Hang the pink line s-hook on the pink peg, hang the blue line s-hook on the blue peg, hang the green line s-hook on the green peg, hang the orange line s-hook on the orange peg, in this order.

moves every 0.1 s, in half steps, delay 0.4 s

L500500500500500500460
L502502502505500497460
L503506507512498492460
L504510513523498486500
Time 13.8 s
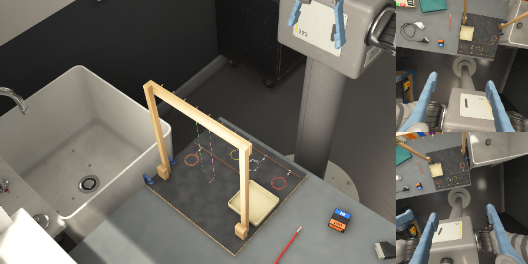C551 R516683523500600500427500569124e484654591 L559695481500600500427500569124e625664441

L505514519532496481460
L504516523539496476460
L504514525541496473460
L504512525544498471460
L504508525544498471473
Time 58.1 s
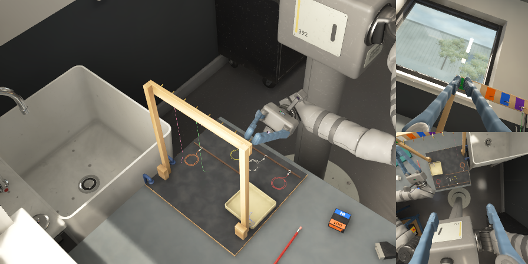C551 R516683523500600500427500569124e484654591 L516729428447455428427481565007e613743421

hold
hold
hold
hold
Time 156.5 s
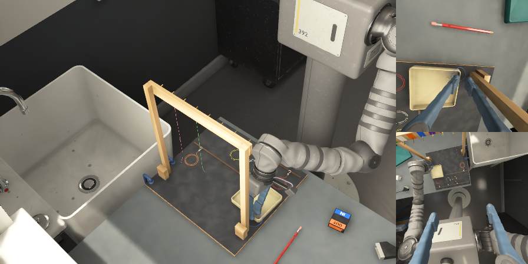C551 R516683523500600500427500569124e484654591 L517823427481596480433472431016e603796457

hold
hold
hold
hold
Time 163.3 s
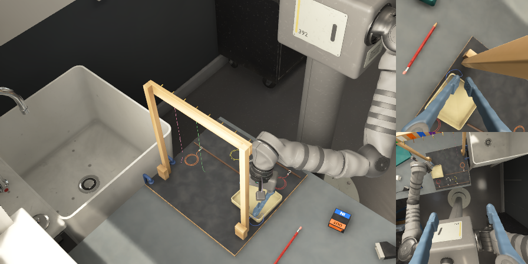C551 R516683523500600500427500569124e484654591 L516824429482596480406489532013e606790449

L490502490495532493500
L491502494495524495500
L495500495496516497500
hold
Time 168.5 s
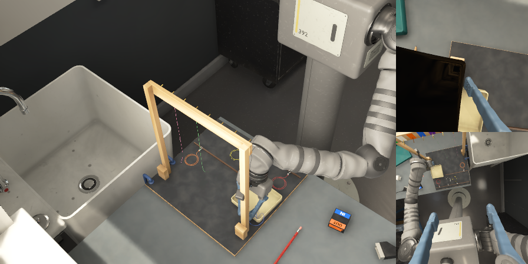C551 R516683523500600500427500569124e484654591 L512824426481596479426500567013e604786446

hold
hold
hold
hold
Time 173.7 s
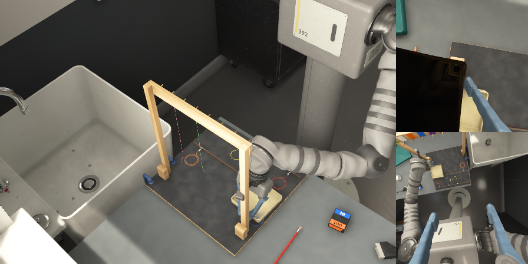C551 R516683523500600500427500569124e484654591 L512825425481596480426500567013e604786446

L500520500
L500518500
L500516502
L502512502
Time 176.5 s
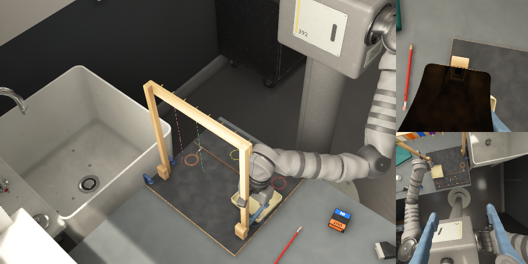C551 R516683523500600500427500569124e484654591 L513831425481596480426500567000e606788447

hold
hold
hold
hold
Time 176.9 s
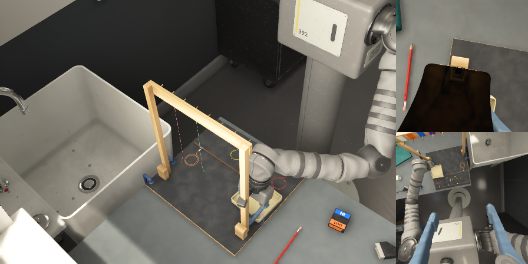C551 R516683523500600500427500569124e484654591 L513831425481596480426500567000e606788447

hold
hold
L500492500
L498482498
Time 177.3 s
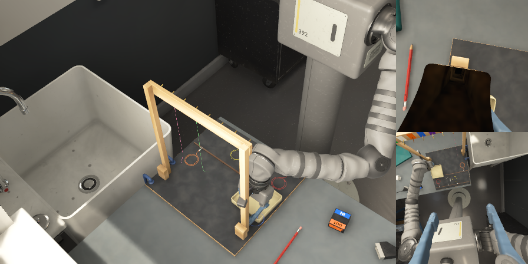C551 R516683523500600500427500569124e484654591 L513831425481596479426500567000e606788447

L500472498
L500466500
L505460505495500503500
L510456510493500505500
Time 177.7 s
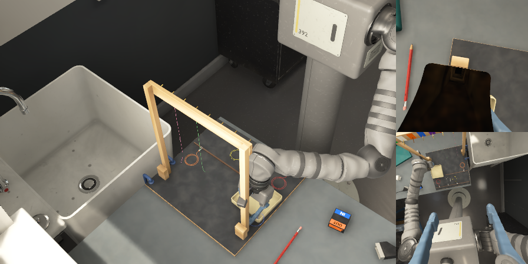C551 R516683523500600500427500569124e484654591 L513831425481596480426500567000e606788447

L514456513493500507500
L516460513493500507500
hold
L505486505
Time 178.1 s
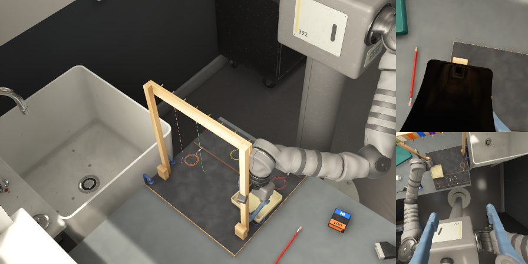C551 R516683523500600500427500569124e484654591 L513824425480595478426500567000e606787446

hold
hold
hold
hold
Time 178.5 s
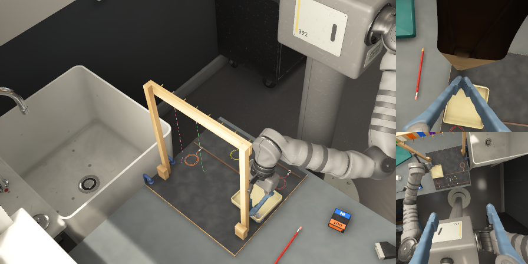C551 R516683523500600500427500569124e484654591 L515819427477594475426500567000e609787445

hold
hold
hold
hold
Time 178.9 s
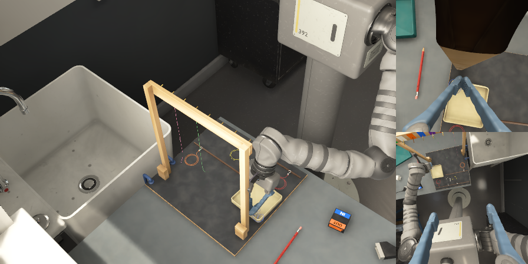C551 R516683523500600500427500569124e484654591 L515819427477594475426500567000e609787445

hold
hold
hold
hold
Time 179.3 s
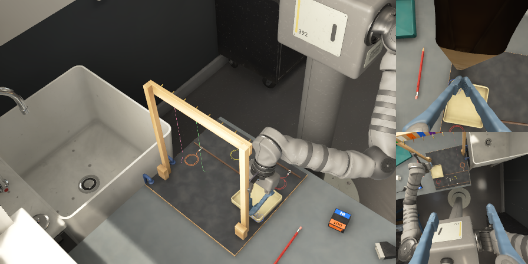C551 R516683523500600500427500569124e484654591 L515819427477594475426500567000e609787445

hold
hold
hold
hold
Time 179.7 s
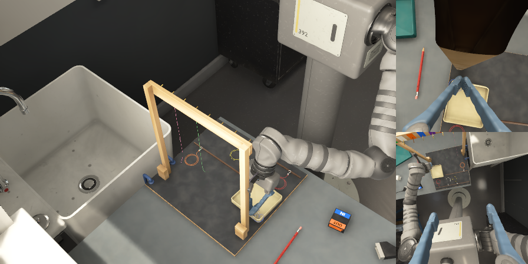C551 R516683523500600500427500569124e484654591 L515819427477594475426500567000e609787445

hold
hold
hold
hold
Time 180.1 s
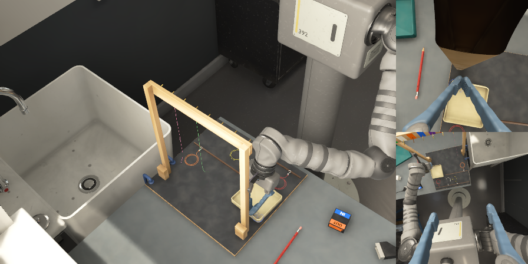C551 R516683523500600500427500569124e484654591 L515819427477594475426500567000e609787445

hold
hold
hold
hold
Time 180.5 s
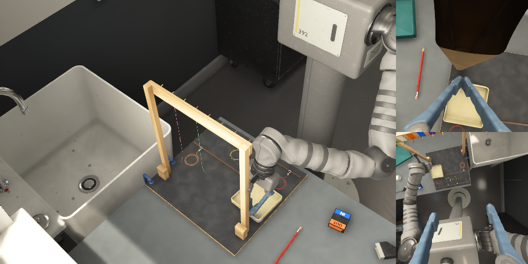C551 R516683523500600500427500569124e484654591 L515819427477594475426500567000e609787445

hold
hold
hold
hold
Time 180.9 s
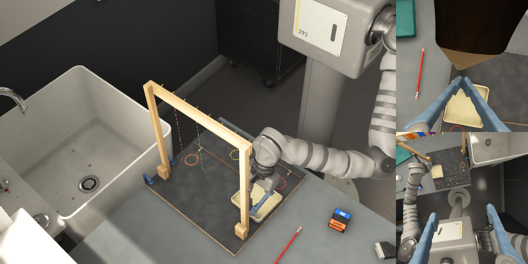C551 R516683523500600500427500569124e484654591 L515819427477594475426500567000e609787445

hold
hold
hold
hold
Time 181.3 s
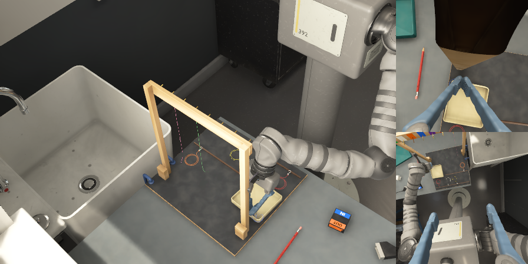C551 R516683523500600500427500569124e484654591 L515819427477594475426500567000e609787445

hold
hold
hold
hold
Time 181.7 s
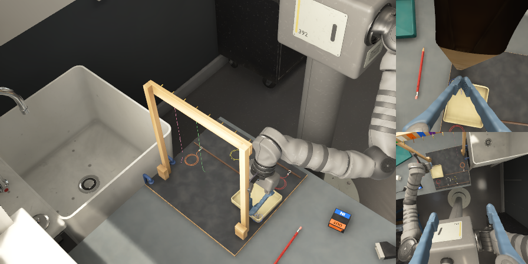C551 R516683523500600500427500569124e484654591 L515819427477594475426500567000e609787445

hold
hold
hold
hold
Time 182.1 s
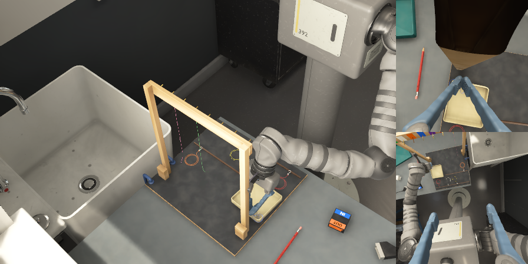C551 R516683523500600500427500569124e484654591 L515819427477594475426500567000e609787445

hold
hold
hold
hold
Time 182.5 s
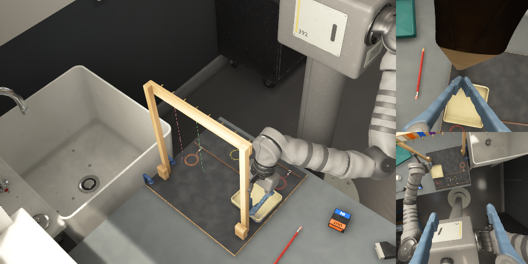C551 R516683523500600500427500569124e484654591 L515819427477594475426500567000e609787445

hold
hold
hold
hold
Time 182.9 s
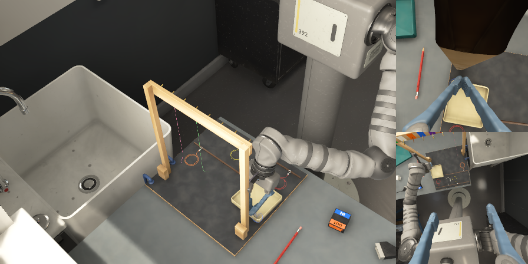C551 R516683523500600500427500569124e484654591 L515819427477594475426500567000e609787445

hold
hold
L505490509498500502500
L509480516495500503500
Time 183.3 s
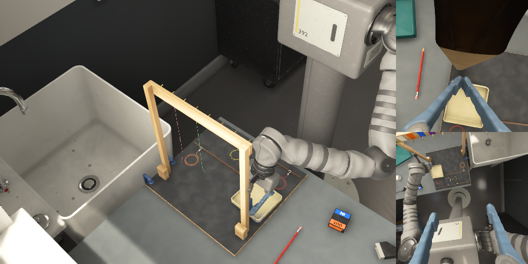C551 R516683523500600500427500569124e484654591 L515819427477594475426500567000e609787445

L512470524495500505500
L514466527493500505500
L514462525493500505500e508504501
L512460522493500505500
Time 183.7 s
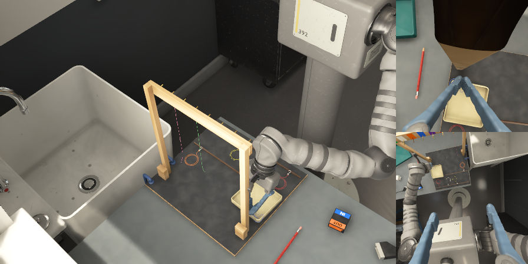C551 R516683522500600500427500569124e484654591 L516819427477594474426500567000e609787445

L509458520495500505500
L506456515495500505500
L504454513495500505500
L503454509
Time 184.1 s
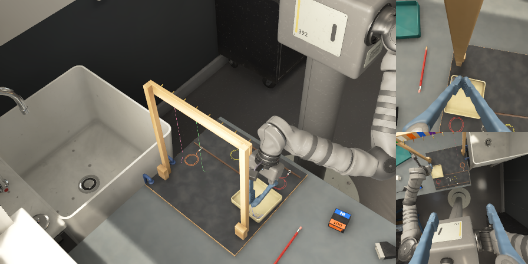C551 R516683523500600500427500569124e484654591 L518813431474592471426500567000e611787444

L503454509495500503500
L503454507495500503500
L501450506495500503500
L501448506497500504500
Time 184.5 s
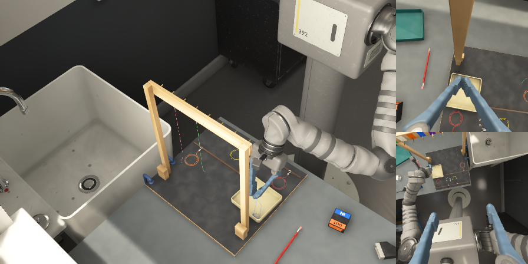C551 R516683523500600500427500569124e484654591 L519805434471590468426500567000e611786443

L501444506495500503500e491456468
L499438506495500503500e495438457
L499434506495500503500e497422449
L497430506497500504500e495412446
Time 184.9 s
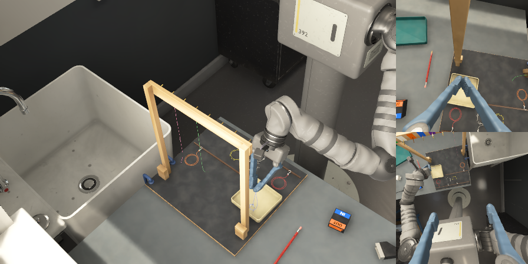C551 R516683523500600500427500569124e484654591 L519798435469589466426500567000e610782440

L499430504497500504500e494414452
L499428506497500504500e493412456
L499428506497500504500e495410461
L497430506497500504500
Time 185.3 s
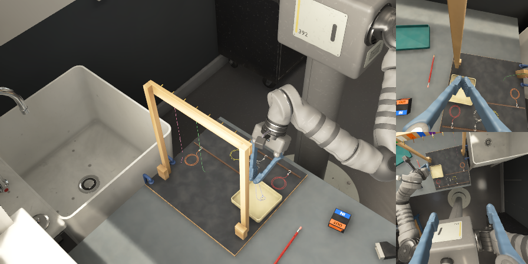C551 R516683523500600500427500569124e484654591 L519788436467587463426500567000e609772433

L497438504497500504500
L499450504
L500466502
hold
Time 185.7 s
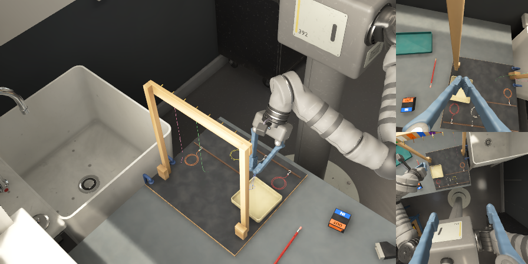C551 R516683523500600500427500569124e484654591 L519776437465586462426500567000e608758427

hold
hold
hold
hold
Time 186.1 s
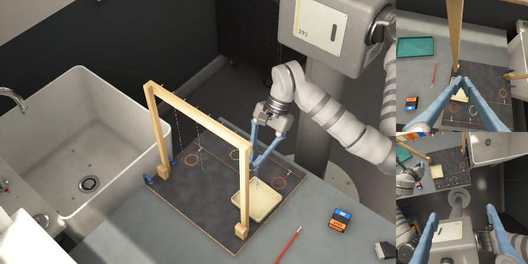C551 R516683523500600500427500569124e484654591 L519770437464585461426500567000e607752425

hold
hold
hold
hold
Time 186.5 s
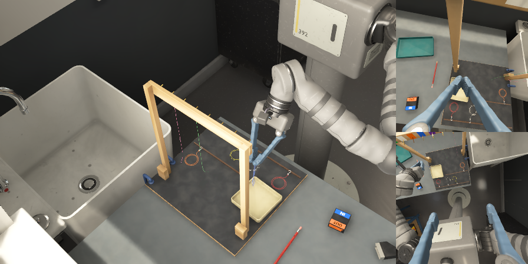C551 R516683523500600500427500569124e484654591 L519770437464585461426500567000e607751425

hold
hold
hold
hold
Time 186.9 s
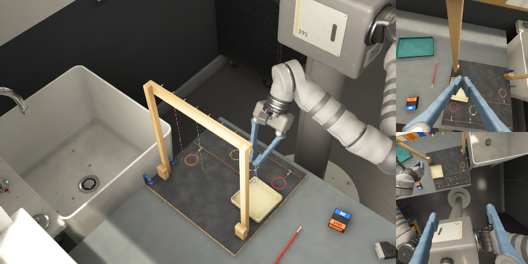C551 R516683523500600500427500569124e484654591 L519770437464585461426500567000e607751425

hold
hold
hold
hold
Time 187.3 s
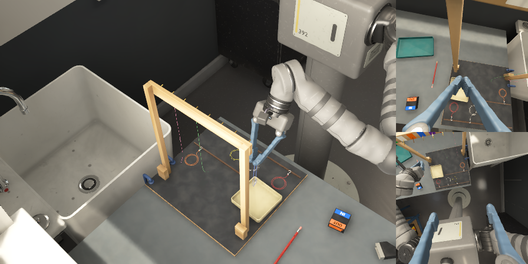C551 R516683523500600500427500569124e484654591 L519770437464585461426500567000e607751425

hold
hold
hold
hold
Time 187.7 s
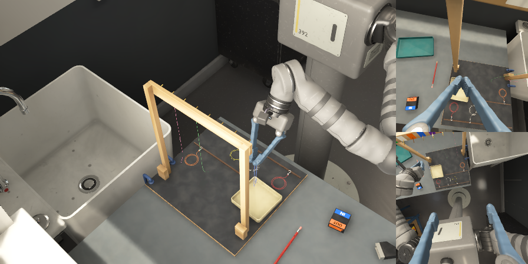C551 R516683523500600500427500569124e484654591 L519770437464585461426500567000e607751425

hold
hold
hold
hold
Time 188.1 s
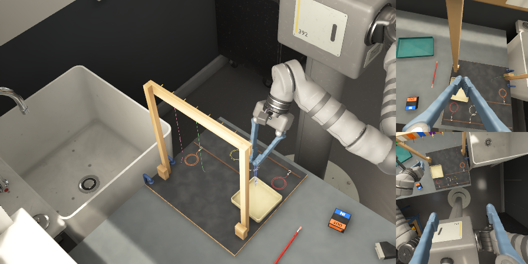C551 R516683523500600500427500569124e484654591 L519770437464585461426500567000e607751425

hold
hold
hold
hold
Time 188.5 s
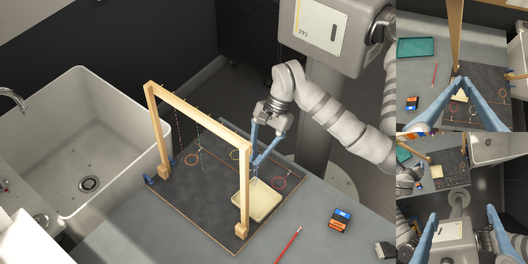C551 R516683523500600500427500569124e484654591 L519770437464585461426500567000e607751425

hold
hold
hold
hold
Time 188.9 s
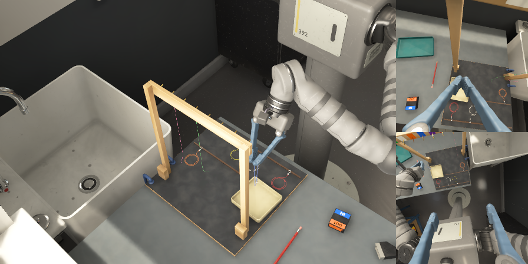C551 R516683523500600500427500569124e484654591 L519770437464585461426500567000e607751425

hold
hold
hold
hold
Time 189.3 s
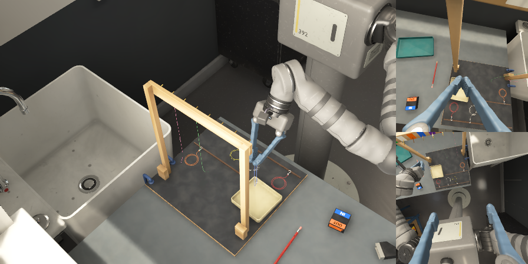C551 R516683523500600500427500569124e484654591 L519770437464585461426500567000e607751425

hold
hold
hold
hold
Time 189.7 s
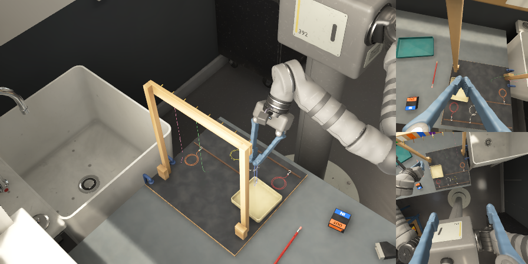C551 R516683523500600500427500569124e484654591 L519770437464585461426500567000e607751425

hold
hold
hold
hold
